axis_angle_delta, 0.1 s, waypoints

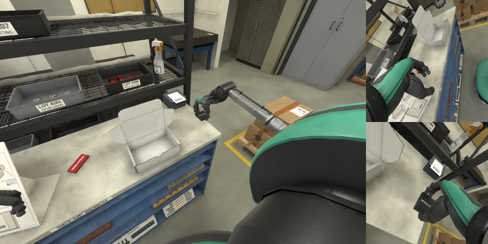R 507 -451 306, 1 -1 -100, 100 5 1, 53, tips 14 10 124, 24 79 126, 6 78 126, -10 41 58, -21 40 52. L 356 241 408, 0 0 -100, -65 76 0, 37, tips 15 -21 125, 24 -73 125, 6 -73 125, -10 -40 66, -22 -39 59. Base. Head -33 42. Camera 74 -46 787, 61 -41 -68, -55 -84 1

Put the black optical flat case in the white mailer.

right position: -0.2 3.1 0.3; rotation: 0.86 -0.51 -0.06 0.4; gripper: 3.7; thumb: 0.1 1.2 -0.1; index: -0.1 -0.7 -0.1; middle: 0.0 -0.6 -0.1; ring: 0.0 0.0 -0.1; little: 0.0 0.0 0.0
left position: 0.0 0.0 0.0; rotation: 0.14 -0.07 -0.99 0.8; thumb: 0.0 0.0 0.0; index: 0.0 0.0 0.1; middle: 0.0 0.0 0.0; ring: 0.0 0.0 0.0; little: 0.0 0.0 -0.1
base: 0.0 0.0 0.0
head: 1.0 -0.2
